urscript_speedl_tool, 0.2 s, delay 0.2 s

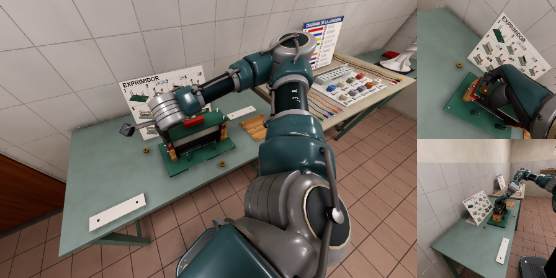R -165 417 337, -1 100 -1, -51 0 86, 18, tips 13 30 124, 24 61 125, 6 64 125, -10 43 56, -22 42 50. Base. Head -43 52. Camera 609, 0 79 62, 100 0 0

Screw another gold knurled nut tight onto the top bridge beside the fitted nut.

speedl(in_tool([0.004, 0.001, 0.001, -0.01, 0.01, 1.07]), a=5)
rq_move(248)
set_thumb([0.007, 0.003, 0.003])
set_index([0.000, 0.000, 0.000])
set_middle([0.000, 0.000, 0.000])
set_ring([0.000, 0.000, 0.000])
set_little([0.000, 0.000, 0.000])
set_base([0.000, 0.000, 0.00])
set_head([0.00, 0.00])
